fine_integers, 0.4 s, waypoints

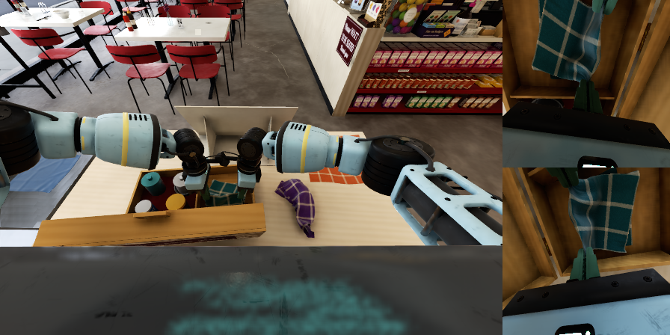R 425 34 78, -18 20 -96, 98 5 -17, 3. L 420 151 78, -15 -6 -99, -99 1 15, 2. Base. Head 0 52. Camera 107 0 623, 62 0 -78, 0 -100 0
42496,3439,7788,-19978,-20681,-290,257,42050,15128,7754,21053,-21201,-904,187,0,0,0,-24,8993

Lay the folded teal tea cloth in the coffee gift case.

40479,3271,5314,-19771,-20351,230,0,39996,14940,5228,20836,-20869,-1438,205,1,-10,-1,-44,8994
